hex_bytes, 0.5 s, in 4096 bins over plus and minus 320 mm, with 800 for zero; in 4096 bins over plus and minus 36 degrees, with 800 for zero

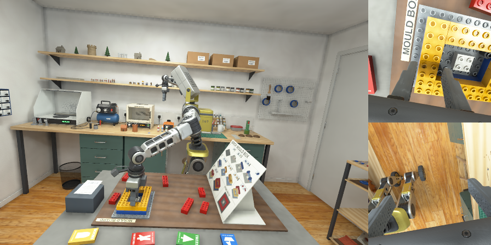R -191 96 1676, 0 100 0, -1 0 100, 110. L -183 478 657, -5 100 5, -2 -5 100, 37. Base. Camera 1379, 1 18 98, 100 -7 0

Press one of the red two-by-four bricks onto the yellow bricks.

800800800800800800000A118617B96DA8C6862357800800800
